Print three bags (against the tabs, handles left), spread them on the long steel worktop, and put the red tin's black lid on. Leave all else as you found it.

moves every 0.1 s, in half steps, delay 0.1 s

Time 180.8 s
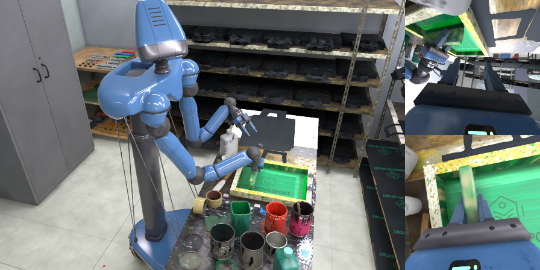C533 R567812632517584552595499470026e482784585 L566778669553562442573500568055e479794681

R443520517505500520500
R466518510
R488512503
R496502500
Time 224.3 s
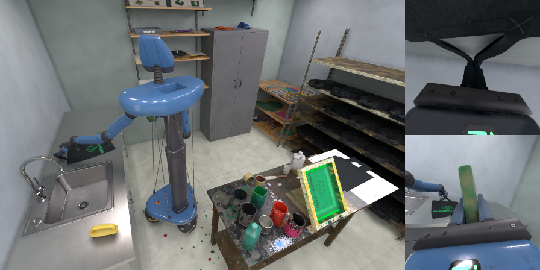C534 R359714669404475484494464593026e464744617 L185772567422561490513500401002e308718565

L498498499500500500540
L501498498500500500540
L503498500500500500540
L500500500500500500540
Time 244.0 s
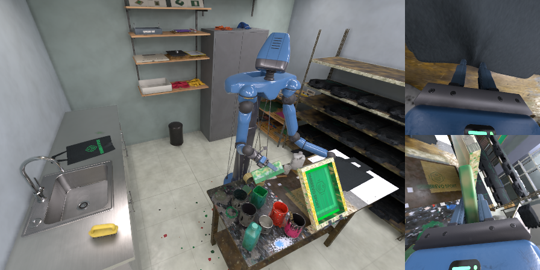C534 R631731486582543462504429429026e587746577 L776813555501600499541499409029e713740603

L499506502500500500490
L500506503500500500490
L499506504502500501494
L499506504500500503495
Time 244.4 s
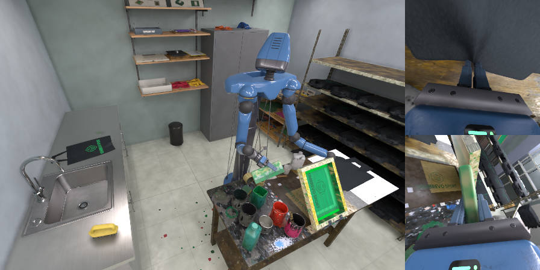C534 R631731486582543462504429429026e587746577 L776813555501600499541499409011e713740603

L499506502500500503495
hold
hold
L499506502500500500500
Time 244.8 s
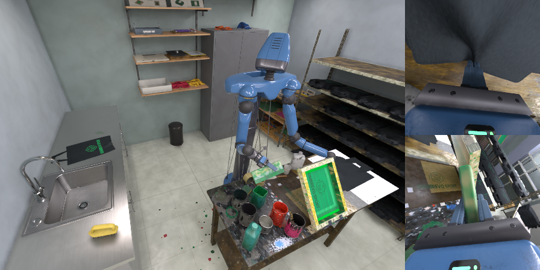C534 R631731486582543462504429429026e587746577 L775813555500600500541499409002e714739603

hold
hold
L496500499497500508500
L489490494492500517500
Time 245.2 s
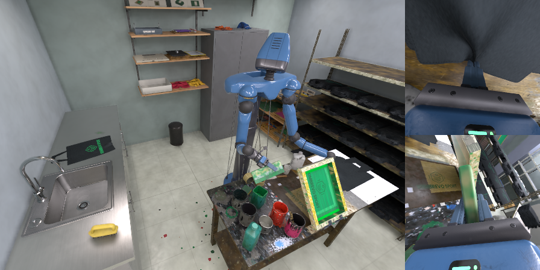C534 R631731486582543462504429429026e587746577 L775813555501600499541499409001e713740603

L485480486489500524500
L484470482485498529500
L480466480483498532500
L479466478481498534500
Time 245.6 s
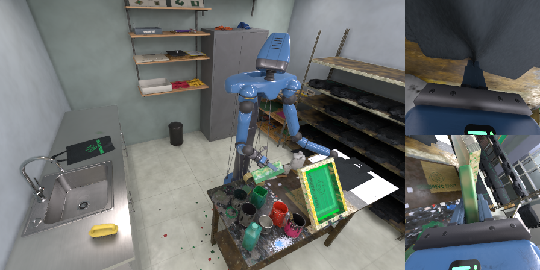C534 R631731486582543462504429429026e587746577 L772809552484598491541498409001e717738603

L470466464481494531500
L459468442482490529500
L451476423486486525500
L447484412489480517500
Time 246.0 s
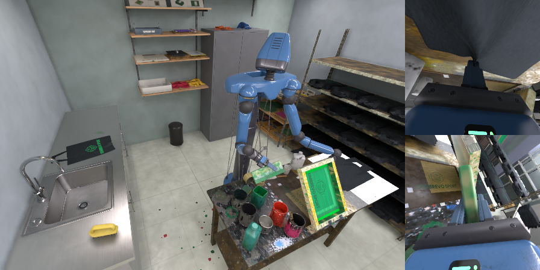C534 R631731486582543462504429429026e587746577 L766802543462590477546496411001e722736601

L442490409491478511500
L436494409494480508500
L431494416495484506500
L424496425496486505500
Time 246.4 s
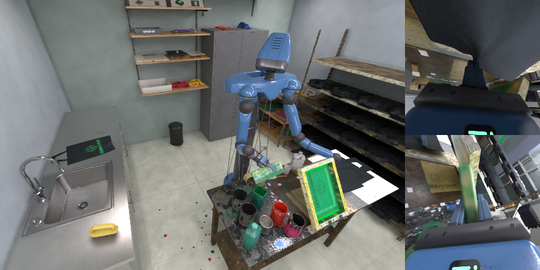C534 R631731486582543462504429429026e587746577 L753800523458584465559496419001e719735596

L416498439496492502500
L407500450497496500500
L405500456
L402500459
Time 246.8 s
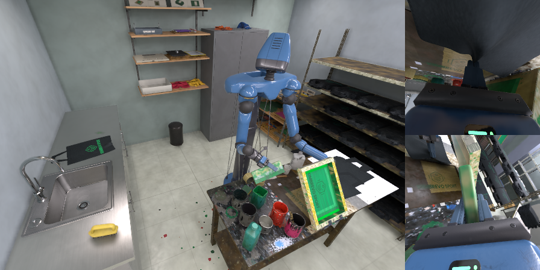C534 R631731486582543462504429429026e587746577 L734799509459582461564496424001e710738594

L402500459499500502500
L402500459
L402500459
L402502459
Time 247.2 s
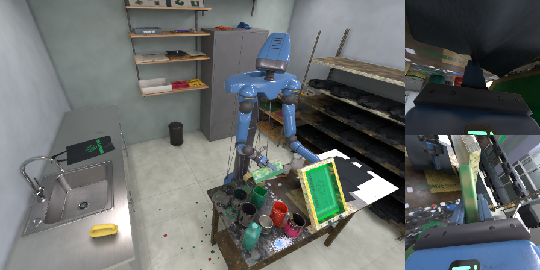C534 R631731486582543462504429429026e587746577 L712799499459582461565496424001e702739594

L403502462
L402500466
L413498475
L432498483
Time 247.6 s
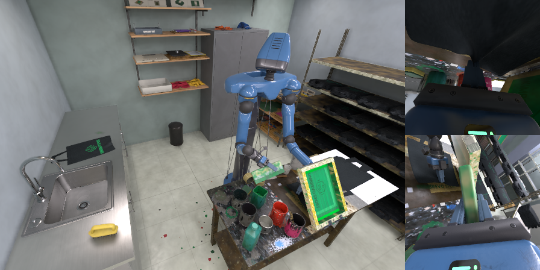C534 R631731486582543462504429429026e587746577 L690800491459582461565496424001e695739591

L460500489
L485500496
hold
hold
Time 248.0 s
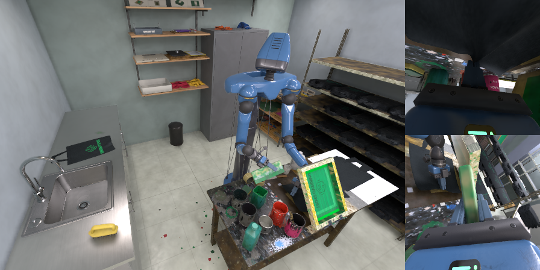C534 R631731486582543462504429429026e587746577 L680800488459582461565496424001e692739589

hold
hold
L486500517
L471502531
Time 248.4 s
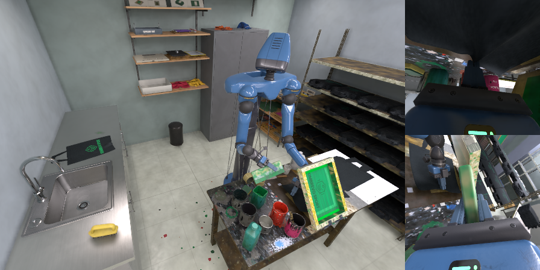C534 R631731486582543462504429429026e587746577 L680800489458582460565496424001e692739589

L462508526
L459514511
L469516488499500502500
L486514466
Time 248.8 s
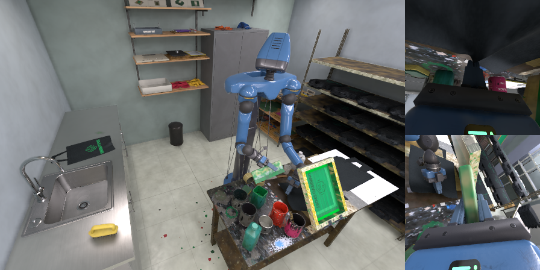C534 R631731486582543462504429429026e587746577 L672803493459582461565496424001e689741595

L500508457498500503500
L510504457
L512502459498500503500
L510502465
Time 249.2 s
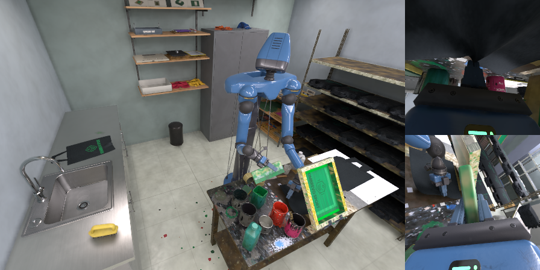C534 R631731485582543462504429429026e587746577 L672804483457580459565496424001e690738586

L506500479
hold
hold
hold
hold
